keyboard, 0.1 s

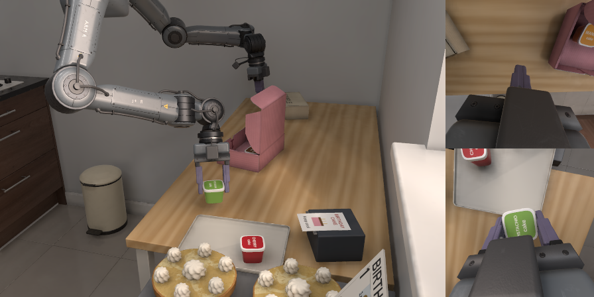R -35 549 1004, 4 90 -43, -100 0 -9, 60. L 145 485 1669, 13 99 -7, -48 0 -88, 0. Base. Camera 648, -1 39 92, 100 2 0

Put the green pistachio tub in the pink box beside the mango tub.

R> d2 r1 w23 q2 x2
